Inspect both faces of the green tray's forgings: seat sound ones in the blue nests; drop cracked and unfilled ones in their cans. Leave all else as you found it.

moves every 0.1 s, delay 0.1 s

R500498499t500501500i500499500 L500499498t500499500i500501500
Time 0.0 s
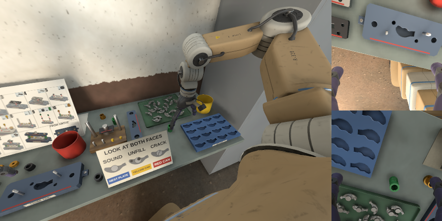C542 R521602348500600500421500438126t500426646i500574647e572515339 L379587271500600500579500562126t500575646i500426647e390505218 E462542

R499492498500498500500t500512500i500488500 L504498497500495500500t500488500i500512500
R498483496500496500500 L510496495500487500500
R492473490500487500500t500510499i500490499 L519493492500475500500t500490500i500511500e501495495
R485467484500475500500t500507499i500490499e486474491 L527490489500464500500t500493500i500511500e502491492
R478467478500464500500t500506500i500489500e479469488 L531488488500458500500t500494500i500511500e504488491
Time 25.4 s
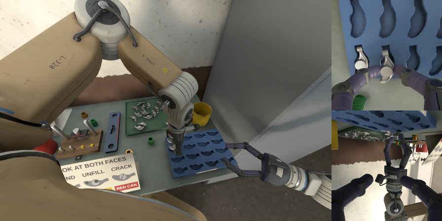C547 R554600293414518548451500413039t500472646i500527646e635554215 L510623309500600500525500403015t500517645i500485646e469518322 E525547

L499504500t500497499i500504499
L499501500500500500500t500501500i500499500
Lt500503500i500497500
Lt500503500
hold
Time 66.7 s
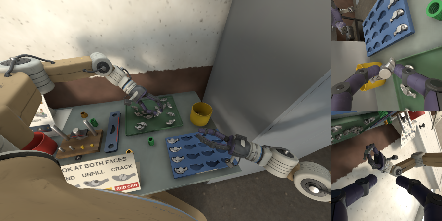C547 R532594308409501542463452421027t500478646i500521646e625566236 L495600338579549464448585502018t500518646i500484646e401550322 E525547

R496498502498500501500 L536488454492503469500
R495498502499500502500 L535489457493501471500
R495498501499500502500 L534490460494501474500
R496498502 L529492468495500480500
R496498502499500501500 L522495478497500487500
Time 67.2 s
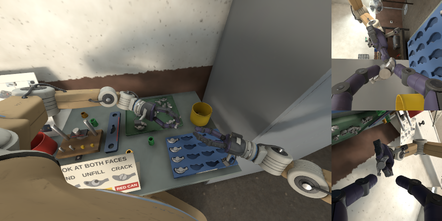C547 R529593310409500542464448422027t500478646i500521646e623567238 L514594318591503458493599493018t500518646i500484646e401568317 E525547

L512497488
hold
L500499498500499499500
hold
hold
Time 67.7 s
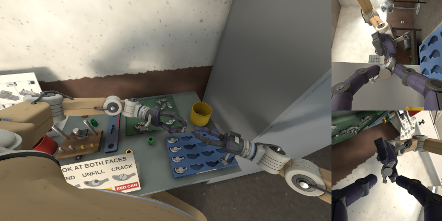C547 R529593311409499542465448422027t500478646i500521646e622567238 L516594316591500459497600492018t500518646i500484646e403571316 E525547

hold
hold
L501499500
R501499498
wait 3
R490499502503501497500
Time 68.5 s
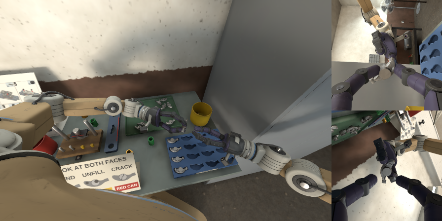C547 R529593311409499542465448422027t500478646i500521646e622567238 L516594316591500459497600492018t500518646i500484646e403571316 E525547

R481500505506501494500
R480499506506501495500 L500499499
R485499506
R490499504
R493499502t500505500i500496500e494498508
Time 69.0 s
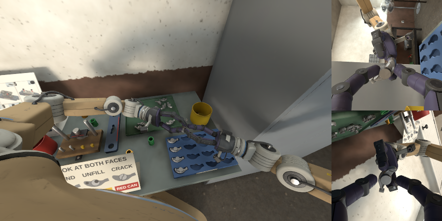C547 R521594313410502543461455420027t500478646i500521646e618568243 L516594316591500459497600492018t500518646i500484646e403571316 E525547

R495498501e496497506
R497498500t500505500i500495500
Rt500500499i500495500
Rt500500499i500496500
Ri500495500
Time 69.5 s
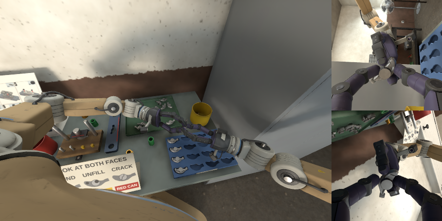C547 R520594314410502543461455420019t500481646i500516647e617568245 L516594316591500459497600492018t500518646i500484646e403571316 E525547

Rt500503499i500497499
Rt500508498i500492497 Lt500492497i500511496
Rt500512496i500487494 Lt500497499i500504499
Rt500512496i500486494 Lt500501500i500499500
Ri500485493 Lt500503500i500497500
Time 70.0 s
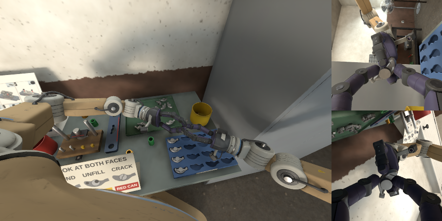C547 R520594314410502543461455420015t500482646i500514646e617568245 L516594316591500459497600492020t500519646i500482647e403571316 E525547

Rt500511496i500485494 Lt500504500i500496500
Rt500508498i500490496
Rt500505499i500494498 Li500497500
Lt500501500
Ri500494498 Lt500501500
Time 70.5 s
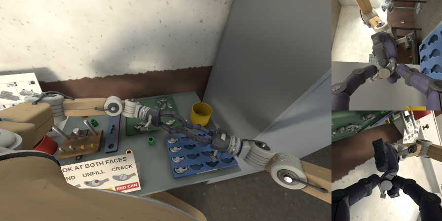C547 R520594314410502543461455420015t500482646i500514646e617568245 L516594316591500459497600492029t500523646i500477647e403571316 E525547

L500498499
R502499498 L498498500
R508498495 L492499502
R516498492499500500500 L486499505501500501500
R520499492492500498500 L481500509504501504500
R522501494484501495500 L478502514509501507500
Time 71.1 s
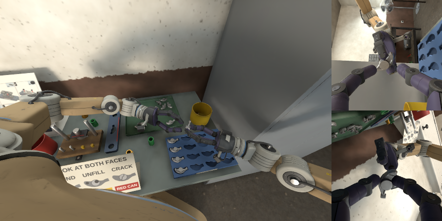C547 R525594312410505543460452422015t500482646i500514646e621566241 L511595319591503459494600494029t500523646i500477647e400568316 E525547

R523503497474503492500i500493497 L474504519515501512500
R524505500467505490500t500507498i500491497 L471506523519502516500
R524505502463508488500t500508497i500489496 L469507525522504519500
R523506503462511487500t500509496i500488495 L469508526523505521500
R522506504463514486500t500510496i500486494e493458518 L469509526524506522500
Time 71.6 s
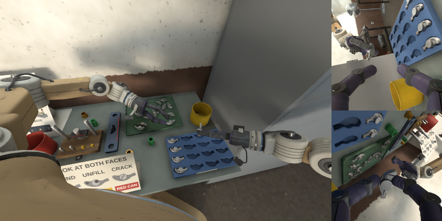C547 R537599313419544539442427463015t500483646i500514646e626548242 L495600331583541462468591527030t500523646i500477647e396553318 E525547

R521507504464517485500t500510496i500485494e486459522 L470510526524507522500
R521507504465520484500e480462525 L471510526523509523500e517469513
R520507504468522484500e475468527 L473510525522510524500
R519508505470525483500t500510496e468469530 L473511525522512525500
R519509505472526481500e460476533 L473512524521513526500
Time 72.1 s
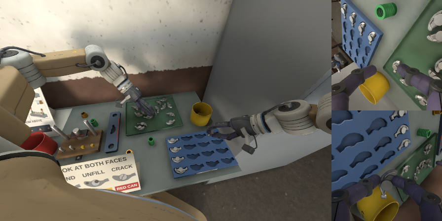C547 R550605316453585523423447536014t500483646i500514646e616530254 L478608346549584477445550567030t500523646i500477647e402539324 E525547

R518510505474528480500e455480533 L474512524519513526500
R516512505477529480500e449486532 L475514523517513525500
R515512505482528479500 L478515521515512524500e535481511
R514513504485526479500 L480515519514512523500e536480509
R510512502490520484500 L485512515511509518500
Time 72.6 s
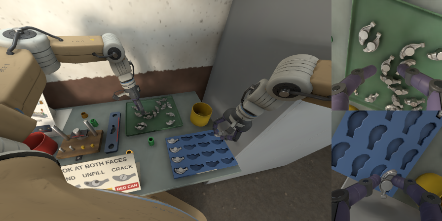C547 R559611318489599505439489578014t500483646i500514646e591524268 L465615357512599494449511585030t500523646i500477647e417529329 E525547

R506512500494514489500 L490510509507506512500
R503507499497507494500t500508497i500487495 L496506503503503507500
Rt500505498i500492497 L499502500
Rt500504499i500494498
R500500498500500500500
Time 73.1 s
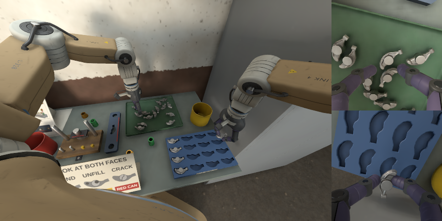C547 R561614318500600500449500586015t500482646i500514646e582526271 L462619360500600500453500588030t500523646i500477647e423528330 E525547

hold
R500499498
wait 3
R501498497
hold
hold
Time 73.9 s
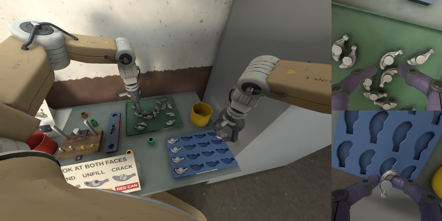C547 R561615318500600500449500586015t500482646i500514646e582526271 L462619360500600500453500588030t500523646i500477647e423528330 E525547

hold
R497508497500505500500 L500506498
R495516496500510500500 L500513497501499500500
R496518497500508500500 L500515498
R499514498 L500513498
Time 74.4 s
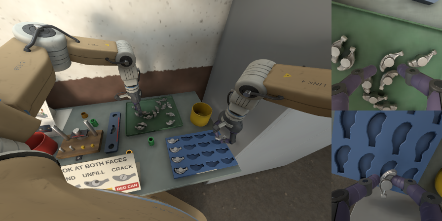C547 R559619318500600499457501590015t500482646i500514646e581530272 L462623360500600500453500588030t500523646i500477647e423531331 E525547

R500510498 L501510498
R501507497t500504498i500495498 L501507498t500496500i500505500
R501503498501500500500t500501500i500498500 L500503498
R501502498t500499500i500501500 L500501498t500496500i500505500
Rt500497500i500503500 Lt500496500i500505500
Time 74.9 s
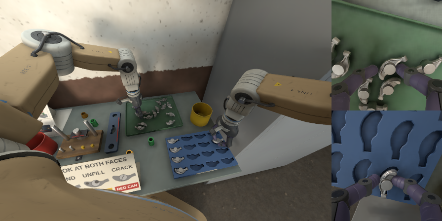C547 R559624318500600500458500591017t500482646i500515647e582533272 L462627360500600500452500588023t500520646i500481647e423533331 E525547

Rt500495500i500505500 L500499499t500501500i500501500
Rt500497500i500505500 Lt500496499i500507498
Ri500504500 Lt500492497i500513495
R500497498 L500497498t500489496i500516493
R500491498 L501489498i500515494
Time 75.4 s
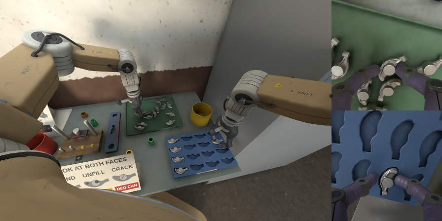C547 R559624318500600500458500591026t500478646i500520647e582533272 L462627360500600500452500588019t500519646i500484646e423533331 E525547

R499484498501499502500i500501500 L501480498500501499500t500489496i500515494
R497479496504496508500 L504475495498504496500
R494478494507492514500 L509475490496508492500
R491479492510489519500 L517476484494514485500
R488480492513487522500 L523477478493519478500
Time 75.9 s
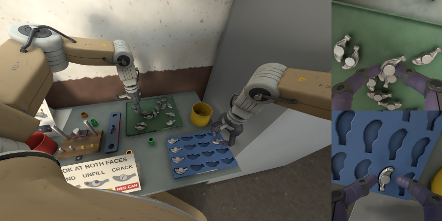C547 R557616317487599507452488587027t500478646i500522647e596529267 L465618357508600497460506591018t500518646i500484646e418529329 E525547

R486481492515487524500e552509470 L526478474494523472500
R485483492516487523500 L528480473496524470500
R485484492518487523500 L530481472498524467500e473512490
R485485492519488523500 L531483471499522466500e478515490
R485486492520489523500 L531484471501521465500
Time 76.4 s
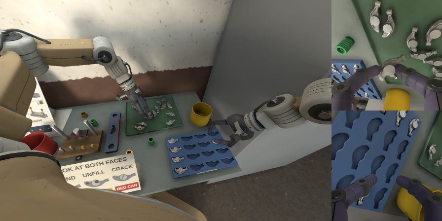C547 R548607314447581525447445565027t500478646i500522647e619537251 L480608344550584478507521597018t500518646i500484646e403534324 E525547

R485487493521490522500 L531485471503519465500
R484488493522490522500 L532486470505517463500
R484489494523492521500 L533487471507514463500
R483489494523494521500 L534488470508511462500
R482490494523495520500 L534488470509509462500
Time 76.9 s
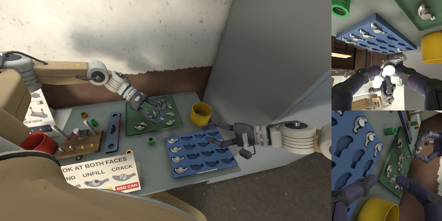C547 R538599311416539538469408525027t500478646i500522647e627555238 L500599329583540462545492589018t500518646i500484646e398547321 E525547

R482491495522496518500 L534489470509506464500
R483492496519497516500 L533490472509504467500
R485494498515499513500 L529493477507502475500
R487496499510500509500e490517504 L522495483504500483500
R493498499505500504500e494507504 L512497491
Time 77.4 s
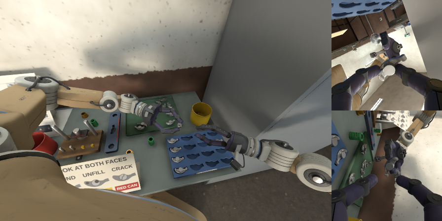C547 R530595311409506541492400497027t500478646i500522647e623569236 L514595317591504458540460583018t500518646i500484646e404562321 E525547

R497498499 L504498496500499497500
hold
L500499498
hold
hold
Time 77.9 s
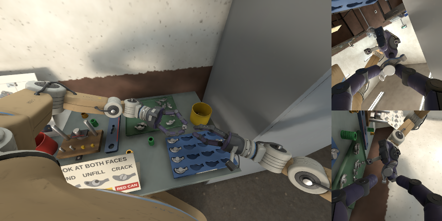C547 R529594311409503541494400494027t500478646i500522647e622570236 L516594316591500459537458583018t500518646i500484646e405563321 E525547

R499499499 L500499499
R499500499 L500500499
hold
R500499499
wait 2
R490498502500502502500
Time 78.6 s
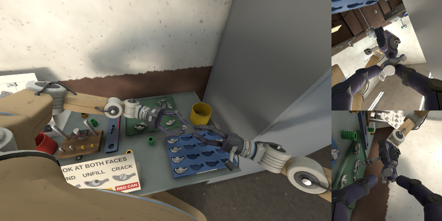C547 R529595311409503541494400494027t500478646i500522647e622570236 L516595316591500459537458583018t500518646i500484646e405564321 E525547

R481498505500503504500
R479498506
R485498505
R490498504
R493499502t500505500i500495500
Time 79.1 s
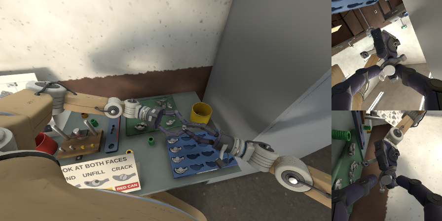C547 R521594314410500543497400495027t500478646i500522647e617574240 L516595316591500459537458583018t500518646i500484646e405564321 E525547

R496499501
R497499500t500505500i500495500
Rt500499500i500495500
Ri500495500
Rt500502499i500499499
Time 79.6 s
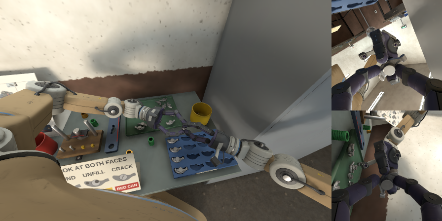C547 R519595315410500543497400495019t500481647i500516647e616574241 L516595316591500459537458583018t500518646i500484646e405564321 E525547

Rt500508498i500495498
Rt500510497i500493497 Lt500491497i500511496
Rt500507498i500494498 Lt500497499i500504499
Ri500493497 L499499499t500501500i500499500
Lt500503500i500497500
Ri500492497 Lt500504500i500496500
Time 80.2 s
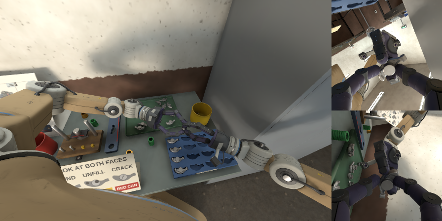C547 R519595315410500543497400495016t500483646i500515646e616574241 L516595316591500459537458583021t500520646i500482646e405564321 E525547

Rt500507498
Lt500501500i500497500
Ri500491497 Li500498500
Li500498500
L500498499t500501500
R502498498t500507497 L498498500
R508498495t500508497i500490496 L492498502
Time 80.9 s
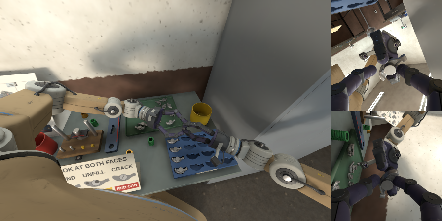C547 R520595315410500543497400495016t500483646i500515646e616574241 L515595316591500459537458583030t500524646i500477646e405563321 E525547

R515499491 L486499506501500501500
R521500490496501497500i500489496 L480501511502500506500
R523502491490501492500 L477503517503500512500i500501500
R525504493483501485500t500509497i500488496e519464498 L473505524505500521500t500496499i500506499
R527507494478501480500i500487495e517455504 L471508530507499527500t500500501i500501500
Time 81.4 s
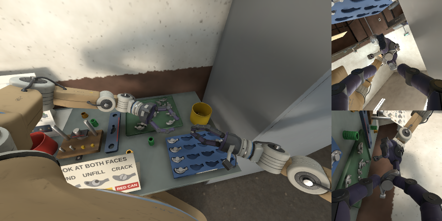C547 R531597311412521543482402512015t500483646i500515646e624566236 L503597326589522460545463581026t500522645i500480646e399555320 E525547

R527508495476503477500t500510496i500486494e511452509 L471509532508499531500t500496499i500505498e501458507
R527509495475505476500t500511496i500484494e503453515 L471510532508498533500t500500501i500498500
R527510496474507474500 L471510533509497535500i500498501
R525511497475508474500 L473512531509496534500t500501500
R524511498476510473500i500485494 L473512532510495534500
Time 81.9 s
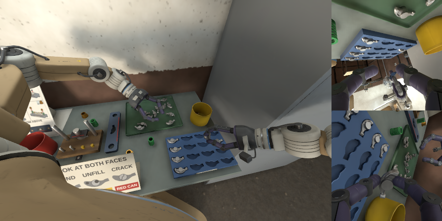C547 R544603309434568532452428550015t500483646i500515646e625543244 L489604341568567469557480580026t500522646i500479647e402536324 E525547

R522512498477510473500 L475513531511495534500
R522513497478512472500 L475514532512494534500
R521514498480512472500e453470539 L476515531512494534500
R520515498482512472500e446476538 L477516529512494532500
R517515499484511474500 L480516526512494529500
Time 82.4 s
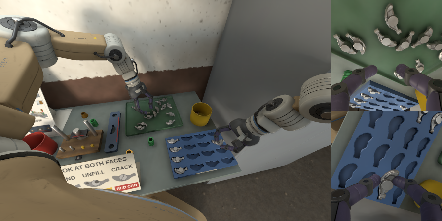C547 R558613308483598509444483581015t500483646i500515646e606527261 L474614359518598491554498584027t500522646i500478647e421524329 E525547

R511514498489509480500 L486515519510496521500e540504507
R507513498493506487500 L491513512508497515500
R503508498497503493500 L497507504
L499502500502500503500
hold
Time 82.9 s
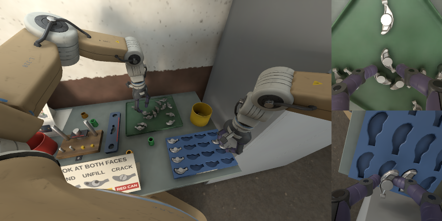C547 R562617308500600500449500586015t500483646i500515646e592527268 L470619364501600500551500586027t500522646i500478647e432526331 E525547

hold
R499503497500501500500 L502507498
R499508495 L502514498
R500511496500501501500 L501516498
R500512497 L500514498
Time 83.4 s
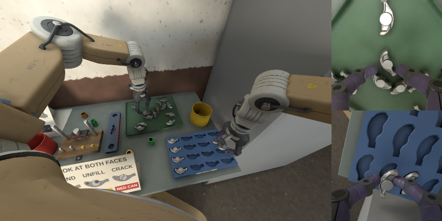C547 R561620307500600500450500587015t500483646i500515646e593529268 L470624364500600500551500586027t500522646i500478647e433529332 E525547

R500510498 L500510498500499500500
R500507498t500508497i500488496 L500507499t500496501i500505500
R501504499t500503499i500496499 L501503499
R501502499t500499500i500501500 L501501498t500495500i500506500
Rt500497500i500503500 Lt500494500i500506500
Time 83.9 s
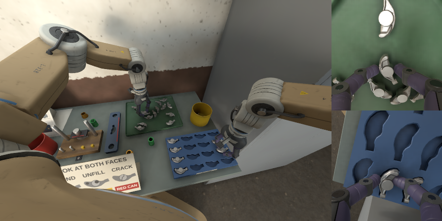C547 R561624307500600500450500587017t500483646i500516647e593532269 L470628364500600500550500586019t500518647i500482647e434531332 E525547

R500499498t500495500i500504500 L500499498t500497499i500503499
Lt500494497i500509496
Rt500498500i500503500 Lt500490495i500515493
Lt500488495i500517493
Lt500489496
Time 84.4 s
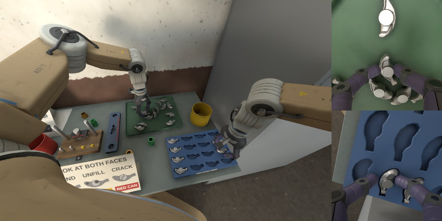C547 R561625307500600500450500587026t500478646i500520647e593532269 L470628364500600500550500586016t500516646i500484646e434531332 E525547

hold
hold
hold
R500491498500499500500i500501500 L500489499
R500484497501496502500 L501481498
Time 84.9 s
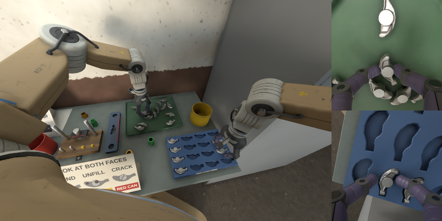C547 R561622307499600500449499586027t500478646i500521647e593531269 L470626364500600500550500586016t500516646i500484646e433531332 E525547

R500482495505488506500 L504475496499500498500
R500485493508480511500 L507474492496499495500
R499486491513472514500 L512476489493497492500
R498486490517467516500e549501466 L516479486491496490500
R498487489520465516500e546504462 L518482484490496488500
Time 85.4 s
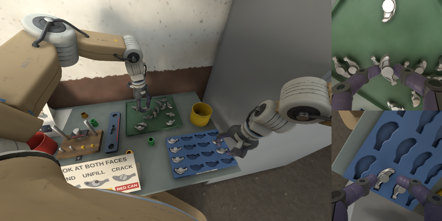C547 R560615304475596515421471553027t500478646i500522647e610528258 L476615360513599490547503588016t500516646i500484646e429526331 E525547

R498487489522465515500 L519483483489496487500
R498487489526466514500 L519485482488496487500
R498489489528469512500 L520486482487496487500
R498489489531470511500 L521486482487495486500
R497489489533471510500 L521487482487495486500
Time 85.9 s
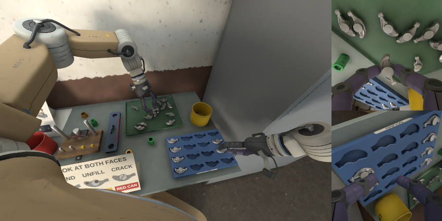C547 R557609299442574533419444483027t500478646i500522647e629536236 L487607351537589472541511590016t500516646i500484646e424528331 E525547

R497490489536474508500 L520488482487496487500
R497491490538476507500 L520489482486496487500
R497491490539479506500e508522471 L519490483487497487500
R497490490540482505500e504521477 L518491484488497488500
R497491490540485505500e502521482 L515492486489497490500
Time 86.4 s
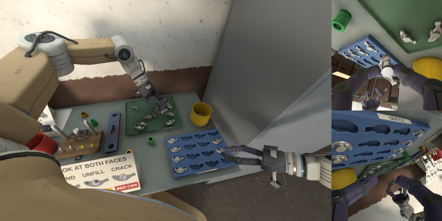C547 R556604295421543545440465428027t500478646i500522647e635548219 L497602343555572458540522589016t500516646i500484646e421536331 E525547

R497492491537489504500 L512493488491498492500
R497494493529493503500 L509495491493499494500
R497495495521496502500 L508495493495499495500
R498497498511498501500 L504497495497499497500
R499498499
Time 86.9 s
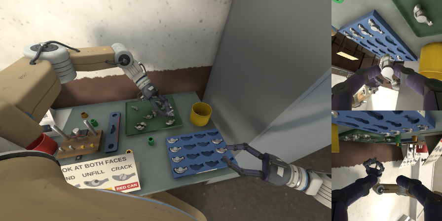C547 R554600293414518548451500413027t500478646i500522647e635555215 L502600339563561452540528587016t500516646i500484646e419540331 E525547

R499499499501500500500
hold
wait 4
R499498500
hold
hold
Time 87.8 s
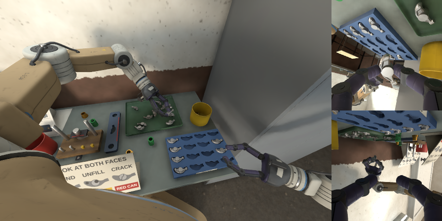C547 R554600293414517548451500413027t500478646i500522647e635555215 L502600339563561452540528587016t500516646i500484646e419540331 E525547

hold
L508497501502497503500
L517495504504494507500
L529493507506489512500
L538492509508484515500
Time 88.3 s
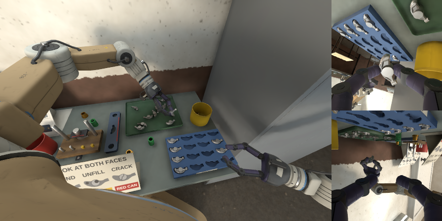C547 R554600293414517548451500413027t500478646i500522647e635555215 L508599341560569460529527592016t500516646i500484646e424538332 E525547

L544492511511481516500
L547492513513478516500
L549493514514476515500e557479497
L550495514514475513500e563480492
L546499513514477511500
